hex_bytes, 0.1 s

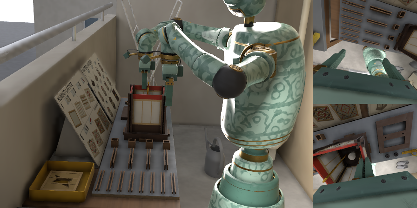R -35 443 1639, 0 100 0, 0 0 100, 4. L 56 371 1238, 0 100 0, -1 0 100, 110. Base. Camera 1415, 1 31 95, 100 -4 0

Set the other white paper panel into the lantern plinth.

7F88038077E88017FFDB6800800800800800800002800800800
